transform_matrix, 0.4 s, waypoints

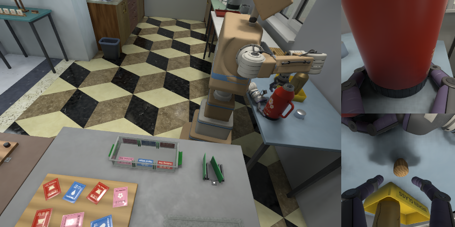R 363 90 848, 21 23 -95, -74 67 0, 54, tips 0 -37 146, 0 34 147. L 324 -69 790, 57 -80 -18, -82 -58 0, 100, tips 0 59 146, 0 -58 147. Base. Camera -163 -1023 1552, -13 70 -71, 97 25 6
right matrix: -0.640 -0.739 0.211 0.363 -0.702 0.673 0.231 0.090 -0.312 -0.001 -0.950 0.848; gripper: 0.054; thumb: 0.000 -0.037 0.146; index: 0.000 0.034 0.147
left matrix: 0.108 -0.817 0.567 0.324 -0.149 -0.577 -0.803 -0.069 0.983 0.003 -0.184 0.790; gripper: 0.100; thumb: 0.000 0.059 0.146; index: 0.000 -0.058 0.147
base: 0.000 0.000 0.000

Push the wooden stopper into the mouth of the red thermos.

right matrix: -0.633 -0.747 0.205 0.361 -0.711 0.665 0.229 0.092 -0.307 -0.001 -0.952 0.838; gripper: 0.045; thumb: 0.000 -0.031 0.146; index: 0.000 0.030 0.147
left matrix: 0.110 -0.822 0.559 0.324 -0.158 -0.570 -0.807 -0.069 0.981 0.000 -0.192 0.791; gripper: 0.086; thumb: 0.000 0.019 0.144; index: 0.000 0.004 0.133
